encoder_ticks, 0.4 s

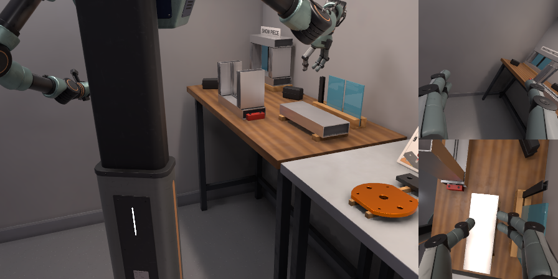R joints 25 49 67 61 -89 38, 538 -533 1110, 24 25 -94, 59 -80 -6, 38, tips 0 -32 146, 12 23 147, -12 23 147. L joints -47 25 113 58 17 75, 379 331 1057, 98 0 -20, 8 -94 34, 126, tips 0 75 145, 12 -74 147, -12 -74 147. Torso joints 936. Base. Camera -964 -357 1386, 92 16 -37, 15 -99 -4
2330,2600,2812,2745,1030,2485,38,0,-32,146,12,23,147,-12,23,147,1513,2331,3339,2707,2240,2896,126,0,75,145,12,-74,147,-12,-74,147,936,0,0,2048

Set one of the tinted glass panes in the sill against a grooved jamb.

2305,2677,2708,2842,1127,2384,27,0,-23,145,12,21,147,-12,21,147,1514,2330,3339,2708,2240,2895,126,0,75,145,12,-74,147,-12,-74,147,936,0,0,2048
